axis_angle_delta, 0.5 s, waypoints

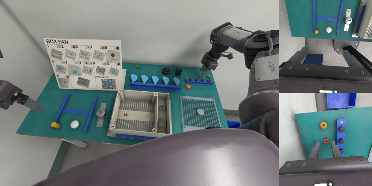R 503 -603 47, -1 0 -100, -91 41 1, 33. L 400 285 299, 0 0 -100, -42 -91 0, 110. Base. Camera 122 -24 649, 50 -17 -85, -32 -95 0

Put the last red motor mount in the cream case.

right position: -0.1 0.4 -3.4; rotation: -0.44 -0.89 -0.13 0.6
left position: 0.0 0.0 0.0; rotation: -0.99 0.10 -0.08 0.1
base: 0.0 0.0 0.0
